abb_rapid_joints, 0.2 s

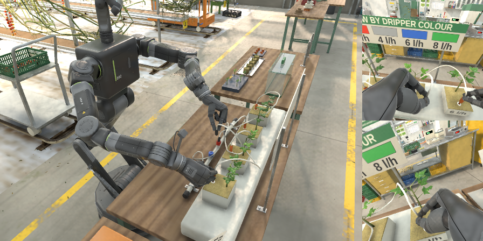R joints 62 41 -52 54 90 -37 36, 709 -313 195, 31 75 -59, 91 -42 -6, 0, tips 16 38 125, 17 51 125, 7 45 65, -10 42 58, -22 41 53. L joints 87 -1 -83 60 44 -58 108, 652 -148 274, 24 -59 -77, -93 -38 1, 0, tips 15 -36 125, 17 -53 126, 6 -44 68, -10 -41 61, -22 -40 55. Torso joints 336. Base. Camera 953 -1012 917, -40 73 -56, 88 47 -1
T_ROB_R: MoveAbsJ [62.5,41.4,-51.7,53.5,90.2,-36.7,36.4], vmax, fine, tool0;
T_ROB_R: g_MoveTo 0.0;
T_ROB_R: Set_thumb [15.6,37.8,125.0];
T_ROB_R: Set_index [16.7,50.6,125.3];
T_ROB_R: Set_middle [6.6,44.7,64.7];
T_ROB_R: Set_ring [-10.2,42.1,57.9];
T_ROB_R: Set_little [-21.9,40.9,52.9];
T_ROB_L: MoveAbsJ [87.0,-1.4,-83.2,60.4,43.9,-58.1,107.9], vmax, fine, tool0;
T_ROB_L: g_MoveTo 0.0;
T_ROB_L: Set_thumb [14.7,-36.1,125.0];
T_ROB_L: Set_index [17.0,-53.3,126.2];
T_ROB_L: Set_middle [6.5,-43.9,68.0];
T_ROB_L: Set_ring [-9.7,-40.8,61.0];
T_ROB_L: Set_little [-21.7,-39.9,55.1];
Set_torso [335.6];
Set_base [0.0,0.0,0.0];

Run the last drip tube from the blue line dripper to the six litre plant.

T_ROB_R: MoveAbsJ [61.8,41.0,-51.6,52.7,90.4,-36.5,35.3], vmax, fine, tool0;
T_ROB_R: Set_thumb [17.6,62.8,114.0];
T_ROB_R: Set_index [20.7,28.6,114.3];
T_ROB_R: Set_middle [6.6,44.7,64.8];
T_ROB_R: Set_ring [-10.2,42.2,57.9];
T_ROB_R: Set_little [-21.5,40.9,53.0];
T_ROB_L: MoveAbsJ [87.1,-1.5,-83.2,60.2,44.0,-58.0,107.7], vmax, fine, tool0;
T_ROB_L: Set_thumb [15.4,-46.3,122.0];
T_ROB_L: Set_index [17.6,-43.7,123.1];
T_ROB_L: Set_middle [6.5,-43.9,68.6];
T_ROB_L: Set_ring [-9.7,-40.9,60.9];
T_ROB_L: Set_little [-21.4,-39.9,54.9];
